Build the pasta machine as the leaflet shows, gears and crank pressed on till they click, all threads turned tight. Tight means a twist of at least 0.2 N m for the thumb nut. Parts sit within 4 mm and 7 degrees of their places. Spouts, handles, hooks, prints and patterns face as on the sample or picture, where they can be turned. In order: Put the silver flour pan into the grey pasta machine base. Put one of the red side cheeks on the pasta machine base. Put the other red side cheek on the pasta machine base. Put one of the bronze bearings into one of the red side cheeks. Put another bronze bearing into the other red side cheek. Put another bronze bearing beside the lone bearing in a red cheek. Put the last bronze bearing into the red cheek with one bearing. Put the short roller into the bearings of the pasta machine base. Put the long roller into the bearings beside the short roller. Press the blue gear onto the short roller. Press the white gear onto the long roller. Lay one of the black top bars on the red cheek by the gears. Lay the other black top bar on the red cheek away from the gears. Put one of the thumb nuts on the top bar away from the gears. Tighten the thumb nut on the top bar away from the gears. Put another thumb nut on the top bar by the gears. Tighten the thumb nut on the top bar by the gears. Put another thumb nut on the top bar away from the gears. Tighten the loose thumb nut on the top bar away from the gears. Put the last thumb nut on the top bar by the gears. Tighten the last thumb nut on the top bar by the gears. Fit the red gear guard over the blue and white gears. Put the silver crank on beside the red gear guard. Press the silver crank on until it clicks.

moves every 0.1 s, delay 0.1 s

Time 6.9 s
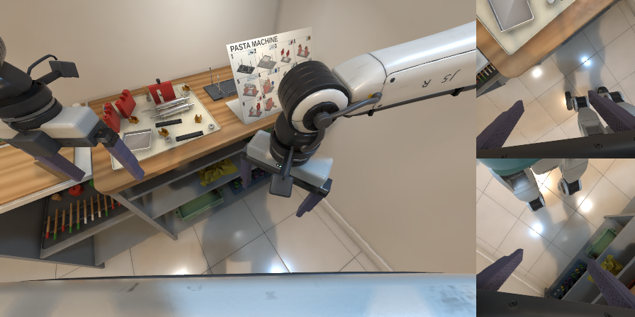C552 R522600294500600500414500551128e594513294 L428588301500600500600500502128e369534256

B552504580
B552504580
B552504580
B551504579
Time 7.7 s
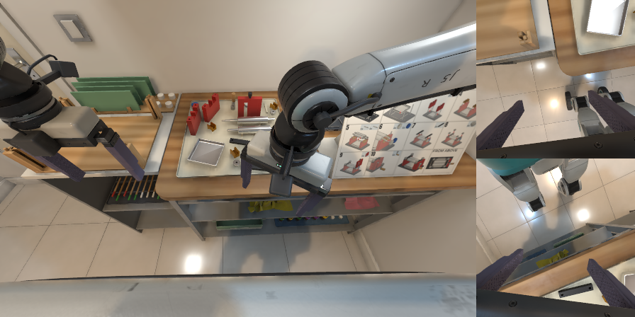C552 R522600294500600500414500551128e597513289 L428589301500600500600500502128e370534256

B539502560
B534502554
B530501547
R500500499 B525501539
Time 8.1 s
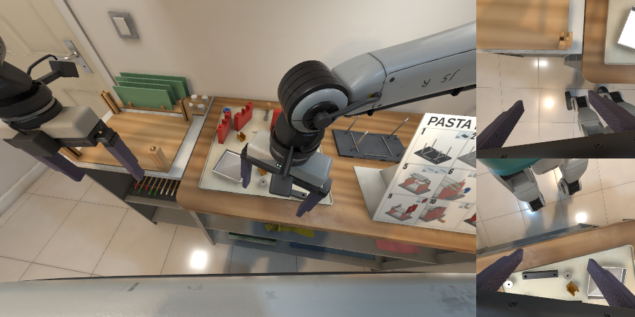C552 R522600294500600500414500551128e596513291 L428589301500600500600500502128e370534256

B520501530
B515500522
L501500500 B509500514
R501500499
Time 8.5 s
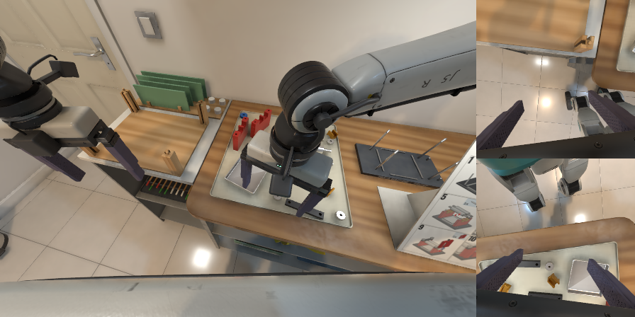C552 R522600293500600500414500551128e595513293 L428589301500600500600500502128e370534256

R501500499
hold
hold
R500500501
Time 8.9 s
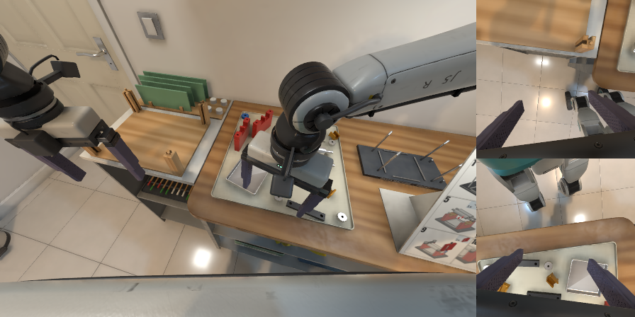C552 R522600294500600500414500551128e595514294 L428589302500600500600500502128e369534256

hold
hold
R498502506
R495505513
R491510523
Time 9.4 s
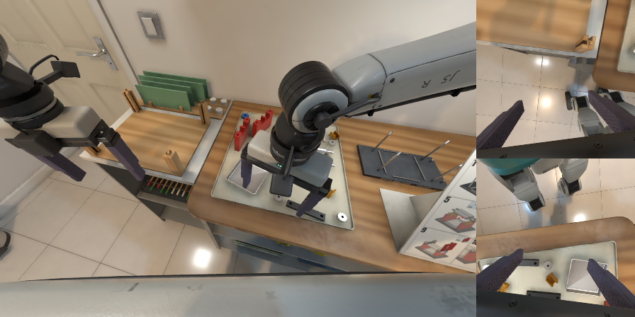C552 R522600295500600500414500551128e595514295 L428589302500600500600500502128e370534256

R487514532
R485515538
R484516540
R484516539
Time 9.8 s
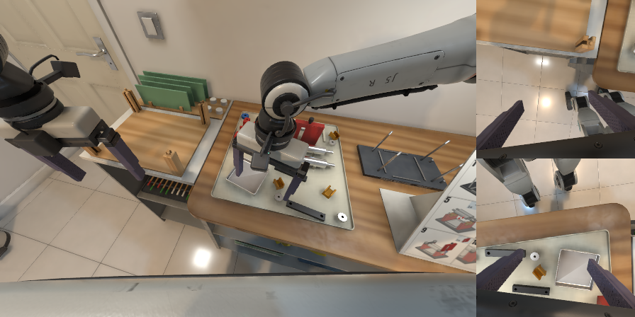C552 R518605305500600499414501551128e589519299 L428589302500600500600500502128e370534256

R485514536e478510509
R489510527501501500500
R493506517
R497503508
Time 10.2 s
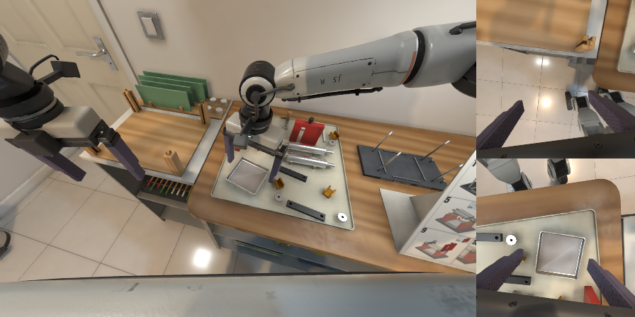C552 R511612322501600499414501551128e580524303 L428589302500600500600500502128e370534256

hold
hold
hold
R500507500
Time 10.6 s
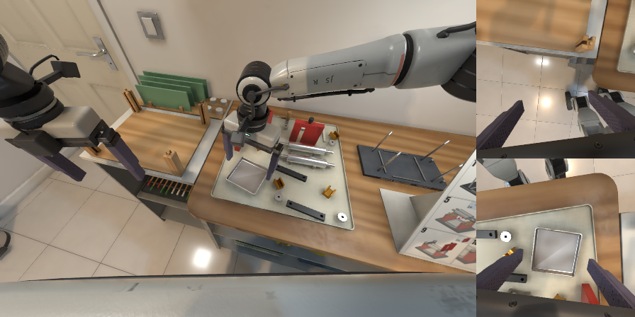C552 R510613325501600500415500552128e579525303 L428589302500600500600500502128e370534256

R500515500500500501500
R500523500
R501527500
R500522500
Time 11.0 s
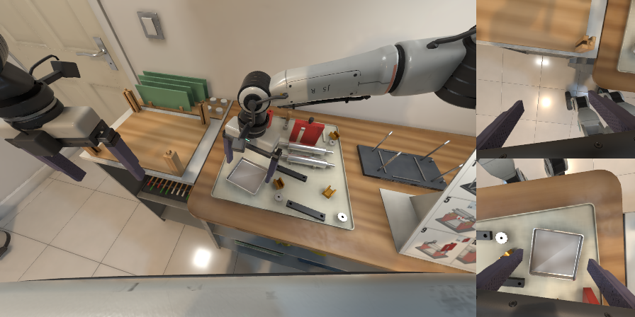C552 R510619325500600500415500552128e578528304 L428589302500600500600500502128e370534256

R499514500
R500506500
hold
R500500500
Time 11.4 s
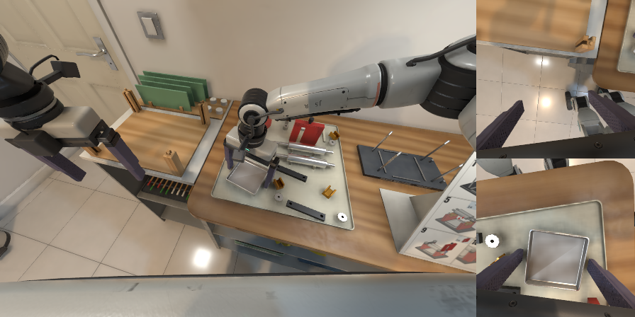C552 R510626325500600500415500552128e578532305 L428589302500600500600500502128e370534256

hold
R500500500500500500460
R500500500500500500460
R500500500500500500460
R500500500500500500460
R500500500500500500490
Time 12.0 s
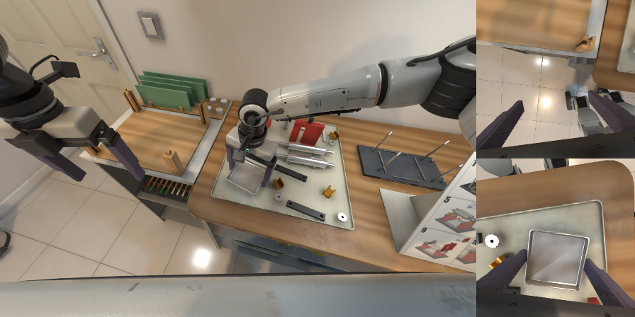C552 R510626325500600500415500552109e578532305 L428589302500600500600500502128e370534256

R500500500500500500490
R500500500500500500490
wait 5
R500492500
R502483500
R511473501500503500500
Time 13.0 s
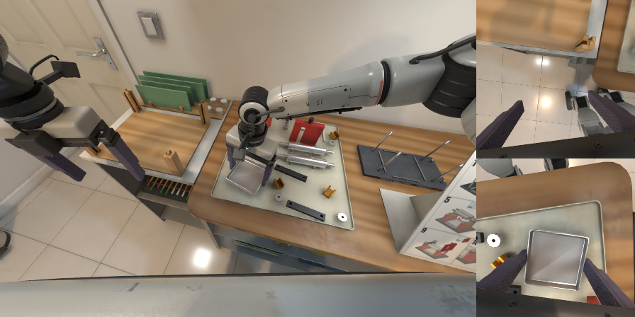C552 R510624325500600500415500552109e578531304 L428589302500600500600500502128e370534256

R523469501500506500500
R536475502500510500500e531482487
R547484504500513499500
R551488504499514500500
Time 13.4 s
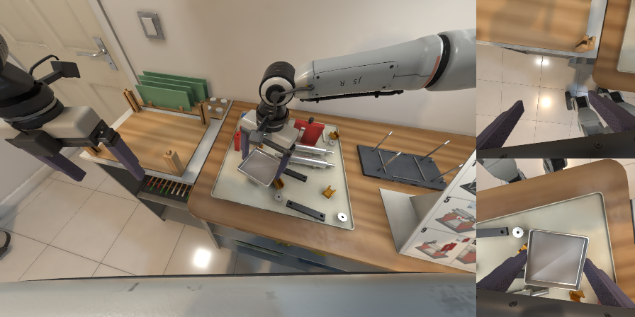C552 R522612325500600501421499561109e588524300 L428589302500600500600500502128e370535256

R552489504499514500500
R552489505500514499500
R551489504500514499500
R551489504500514499500e532498473
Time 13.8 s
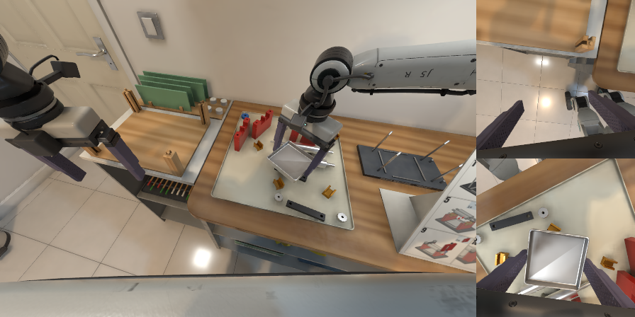C552 R545607327499600501436499577109e606522290 L428589302500600500600500502128e370534256

R551489504500514499500e528498473
R551489504500514499500e526501473
R551489504500514500500e523503474
R552489505500514500500e520503475
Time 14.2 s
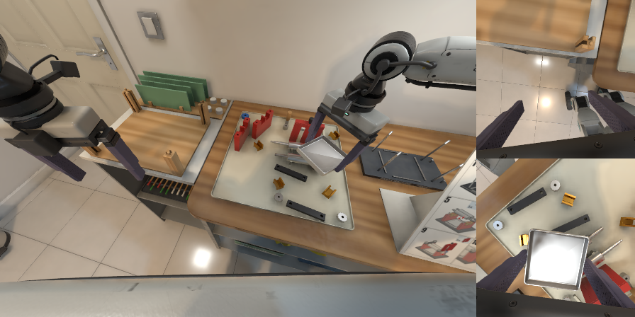C552 R568602329500600501454499589109e619522278 L428589302500600500600500502128e370535256

R552489505500514499500e517502476
R551489504500514499500
R551488504500514499500
R551489504500514499500
